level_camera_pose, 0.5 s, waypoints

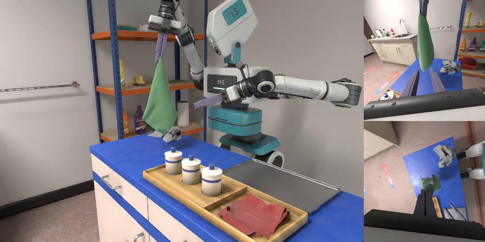R -96 16 1125, -19 97 -14, 95 21 21, 2. L 67 184 1017, -84 37 40, 43 0 90, 35. Base. Camera 404, 0 24 97, 100 1 0
R476504531481597486595521521002 L517546504416537540543500590035 B500500500

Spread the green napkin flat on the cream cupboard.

R476504532482597487598517491000 L517546505415536538541500591035
